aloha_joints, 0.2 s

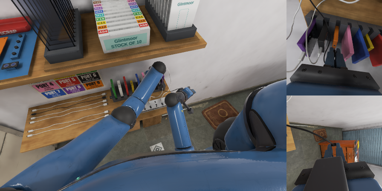R joints 5 -14 124 -52 -80 -25, 408 -416 192, 30 -80 -51, 9 -51 86, 15. L joints -45 48 45 -22 -73 48, 621 -219 162, 50 0 -87, 0 100 0, 9. Torso joints 819. Base. Camera 96 -19 839, 50 -14 -86, -27 -96 0
[-0.791, 0.832, 0.792, -0.382, -1.266, 0.846, 0.09, 0.079, -0.239, 2.162, -0.911, -1.401, -0.432, 0.16, 0.819, 0.000, 0.000, 0.000]

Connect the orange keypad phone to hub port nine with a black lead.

[-0.792, 0.844, 0.752, -0.386, -1.240, 0.858, 0.00, 0.079, -0.239, 2.161, -0.910, -1.400, -0.432, 0.00, 0.819, 0.000, 0.000, 0.000]
